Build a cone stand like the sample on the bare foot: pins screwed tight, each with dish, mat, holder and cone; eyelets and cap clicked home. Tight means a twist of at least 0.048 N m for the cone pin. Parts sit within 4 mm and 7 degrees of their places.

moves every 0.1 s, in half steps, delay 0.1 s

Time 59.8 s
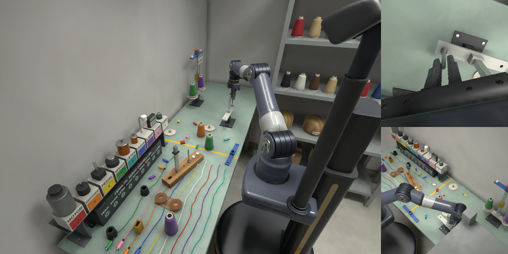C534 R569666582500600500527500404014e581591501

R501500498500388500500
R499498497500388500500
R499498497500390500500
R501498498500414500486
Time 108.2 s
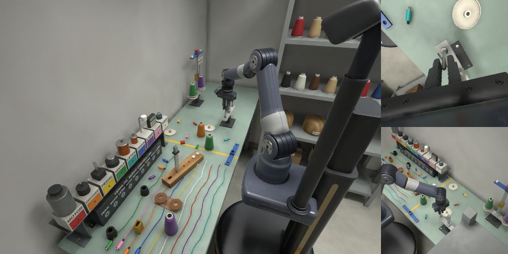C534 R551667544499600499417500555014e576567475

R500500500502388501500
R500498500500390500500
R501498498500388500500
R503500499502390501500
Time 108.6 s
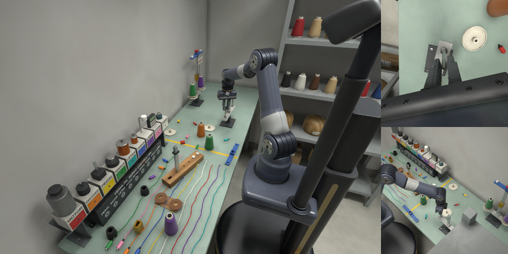C534 R551667544499600499403499475014e576567475

R501500498502388501500
R500500500500390500500
R500498500500388500500
R501498498500388500500
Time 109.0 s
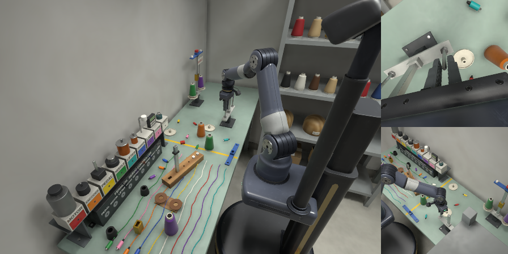C534 R551667544499600499463499407014e576567475

R501498498502390501500
R501500498502390501500
R501500498500388500500
R500498500500388500500
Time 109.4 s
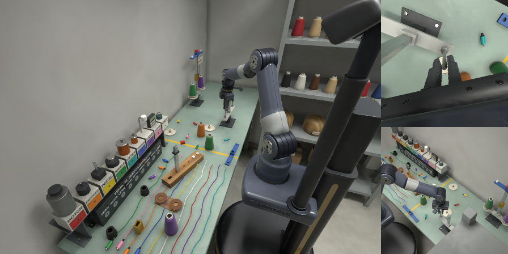C534 R551667544499600499534500406014e576567475

R500498500500390500500
R501500498500392500500
R501500498501388503500
R501498498501398503486
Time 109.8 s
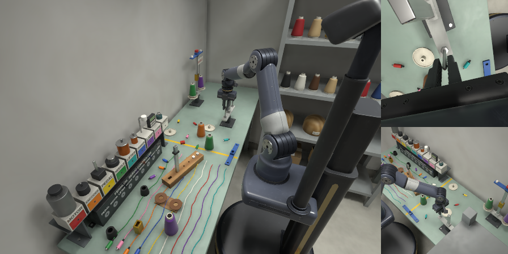C534 R551667544499600499593500463014e576567475

R500498500500434500500
hold
hold
R501500498500508500500
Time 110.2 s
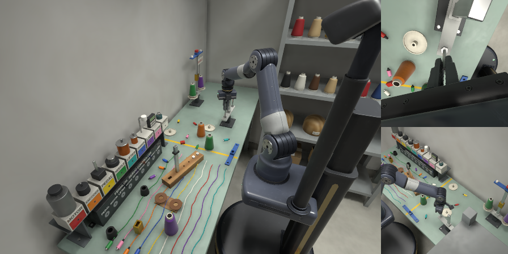C534 R551667544499600499599501512007e576567475

R501500498500546500500
R501500498500588500500
R503500499500606500500
R503500499500612500500
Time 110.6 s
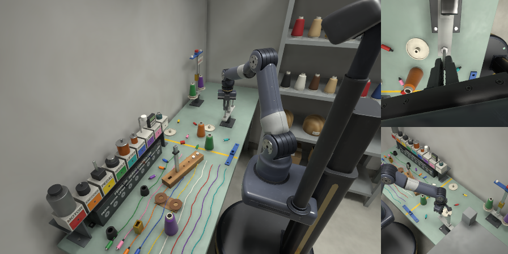C534 R551667544499600499598501478007e576567475

R500500500498610499500
R500500500498614499500
R501500498500612500500
R501500498500610500500
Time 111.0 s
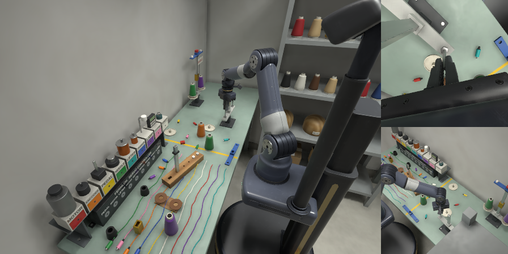C534 R551667544499600499548500412007e576567475

R500500500498612499500
R500500500498612499500
R501500498498610499500
R501500498500610500500
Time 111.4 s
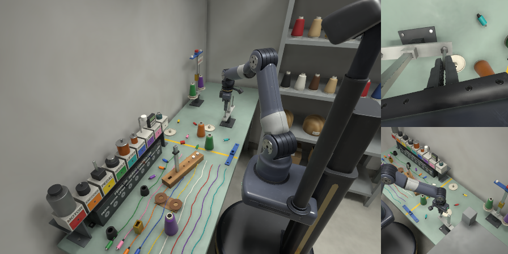C534 R551667544499600499467499406007e576567475

R501500498500612500500
R501500498498610499500
R501500498498610499500
R501500498498612499500
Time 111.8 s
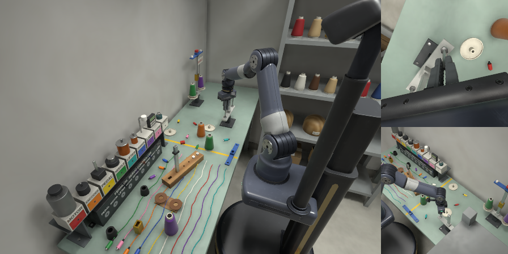C534 R551667544499600500405499470007e576567475

R501500498497614501500
R501500498497614501500
R501500498500612500500
R498500499500612500500
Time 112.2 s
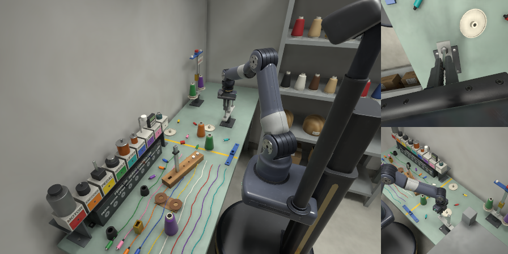C534 R551667544499600499409499542007e576567475

R500500500498610499500
R501500498498610499500
R501500498500612500500
R501500498500610500500
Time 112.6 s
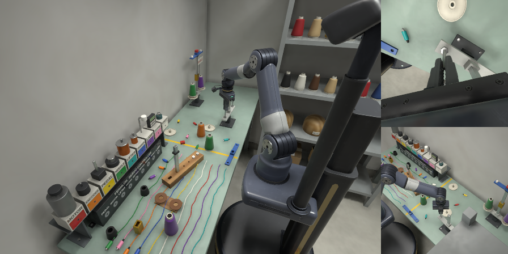C534 R551667544499600499471501596007e576567475

R501500498500612500500
R501500498500612500500
R500500500498610499500
R500500500498604499500
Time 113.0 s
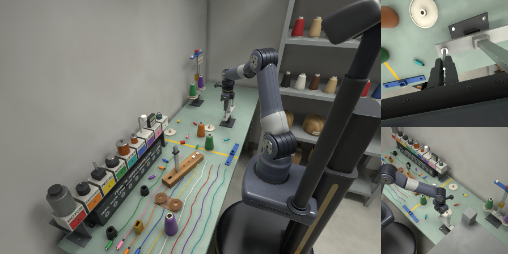C534 R551667544499600500551501586007e576567475

R501500498500562500500
R501500498500522500500
hold
hold
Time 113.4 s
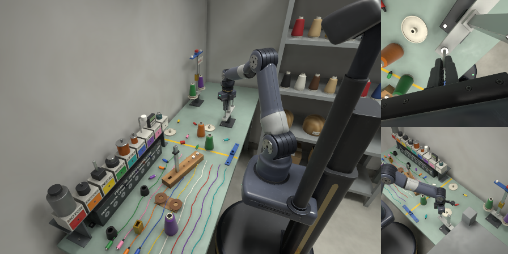C534 R551667544499600500586501551007e576567475

R501500498500500500510
R501500498500500500507
hold
hold
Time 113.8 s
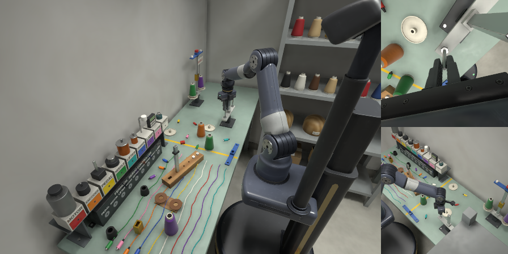C534 R551667544499600500586501551014e576567475

R500498500500492500500
R500498500500454500500
R500500500499412502500
R501500498499394502500
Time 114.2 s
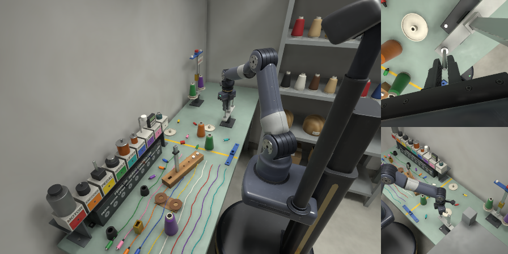C534 R551667544499600499577501564014e576567475

R501498498500390500500
R501498498502390501500
R500498500502390501500
R500498500500388500500
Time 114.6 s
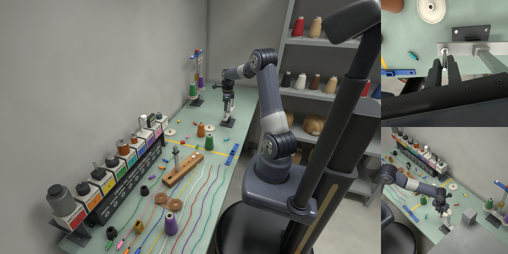C534 R551667544499600499507501600014e576567475

R501500498500390500500
R501500498499388502500
R501498498501386503500
R500498500502388501500
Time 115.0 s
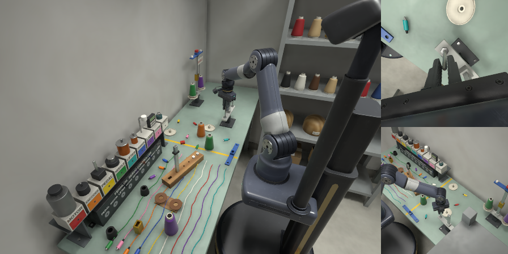C534 R551667544499600499431500572014e576567475

R500500500500388500500
R501500498500388500500
R503500499502388501500
R503498499502390501500
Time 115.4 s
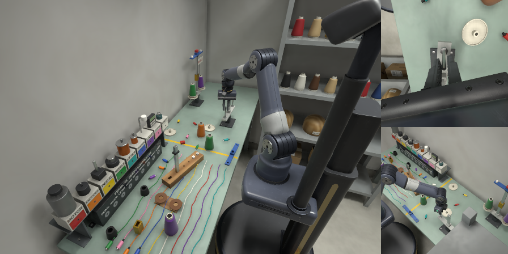C534 R551667544499600499400499496014e576567475

R500498500500388500500
R500498500500388500500
R501500498500388500500
R501500498500390500500
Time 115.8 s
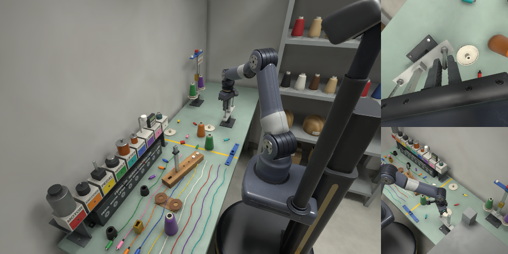C534 R551667544499600499445499417014e576567475

R501500498502390501500
R500498500502390501500
R500498500500390500500
R501500498500390500500
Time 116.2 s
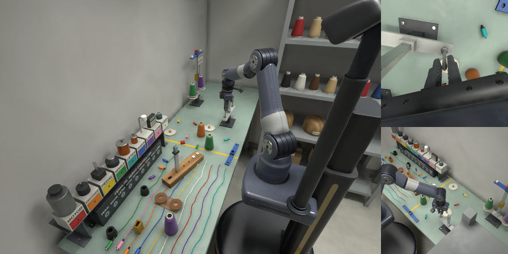C534 R551667544499600499524500403014e576567475

R501500498499388502500
R501498498501388503500
R500498500502388501500
R500498500502392501500
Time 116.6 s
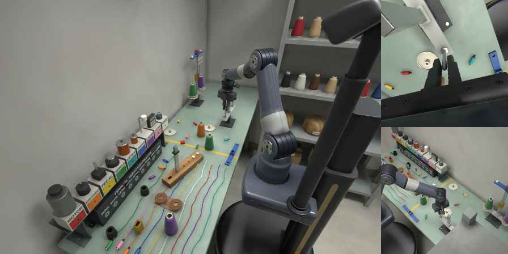C534 R551667544498600499583501445014e576567475

R501500498500396500486
R501500498500434500500
R500498500500478500500
hold
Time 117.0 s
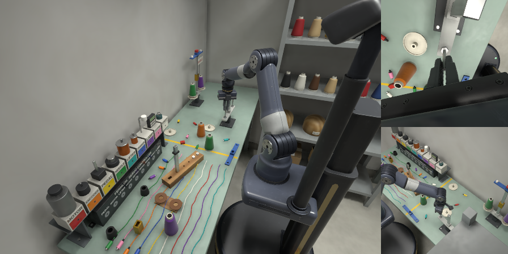C534 R551667544499600499600501510007e576567475

R501498498500508500500
R501500498500546500500
R501500498500588500500
R501498498500608500500
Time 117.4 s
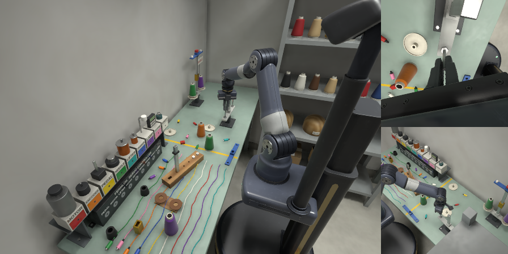C534 R551667544499600499600501497007e576567475

R500498500500612500500
R500500500500610500500
R501500498501612498500
R501498498499612497500
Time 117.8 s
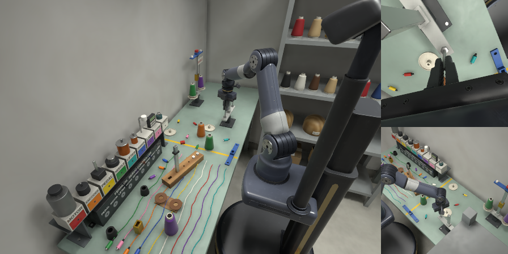C534 R551667544498600499566500425007e576567475

R500498500498610499500
R500500500500612500500
R501500498500612500500
R501500498500612500500
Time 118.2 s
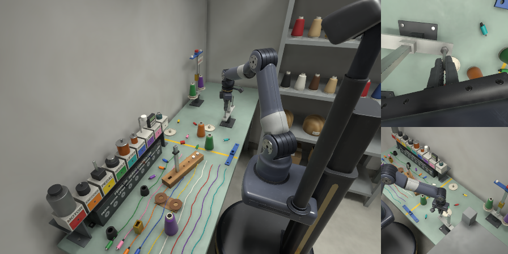C534 R551667544499600499488499401007e576567475

R501500498498610499500
R501500498498612499500
R501500498498612499500
R501500498498614499500
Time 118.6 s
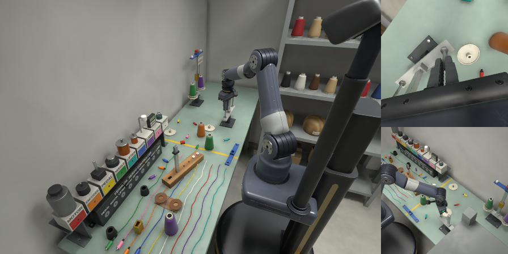C534 R551667544499600500419499442007e576567475

R501500498498610499500
R501500498500610500500
R501500498499610502500
R500500500499612502500
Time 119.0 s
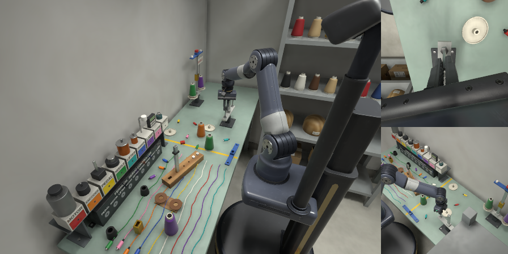C534 R551667544499600500405499532007e576567475

R500500500498612499500
R501500498498610499500
R501500498500610500500
R501500498500612500500
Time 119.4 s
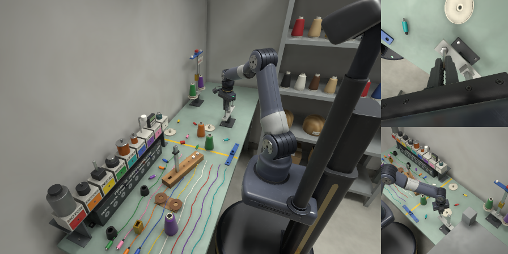C534 R551667544499600499451500587007e576567475

R500500500500612500500
R500500500500610500500
R500500500500612500500
R501500498500610500500
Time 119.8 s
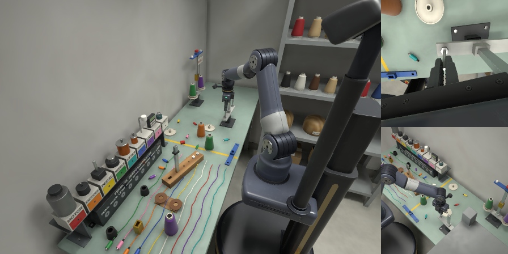C534 R551667544499600499533501595007e576567475

R501500498500602500500
R501500498500564500500
hold
R500498500499504502500
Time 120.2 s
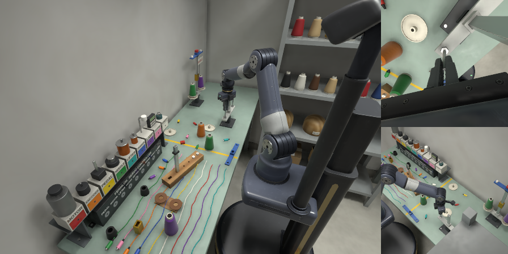C534 R551668544499600500585501553007e576567475

hold
R501500498500500500500
hold
hold
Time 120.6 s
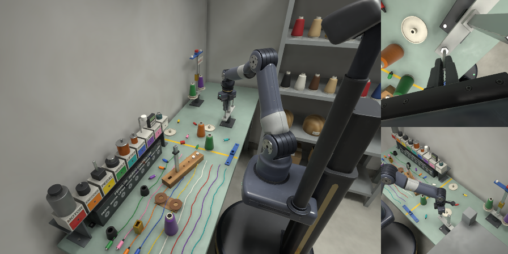C534 R551667544499600499586501551007e576567475

R500498500500500500519
hold
hold
R501500498
